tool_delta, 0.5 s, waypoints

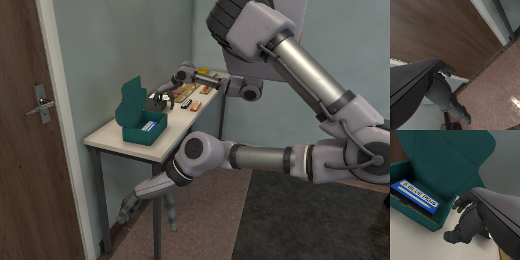R -127 518 1265, 0 100 0, -97 0 24, 58, tips 15 10 125, 24 83 126, 5 83 125, -14 83 122, -36 83 110. L -79 489 472, -8 94 -32, 95 -2 -30, 96, tips 15 12 123, 26 -105 124, 5 -106 125, -16 -106 122, -40 -102 103. Base. Camera 624, 2 45 89, 100 -5 0

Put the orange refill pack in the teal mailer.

R323435534500500500501t500500500i500500500m500500500r500500500l500500500 L500500500500500500500 B500500500
